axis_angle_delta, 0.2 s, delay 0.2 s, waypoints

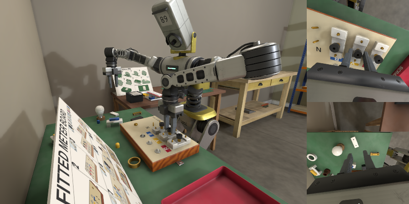R 380 -279 1001, 0 -1 -100, -97 -24 0, 32. L 277 224 879, 0 0 -100, -9 100 0, 33. Base. Camera 621 705 1183, -46 -84 -29, -87 49 -2

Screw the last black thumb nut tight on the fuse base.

right position: -0.1 -0.1 0.0; rotation: 0.00 0.03 1.00 0.7
left position: 0.0 0.0 0.0; gripper: 0.0
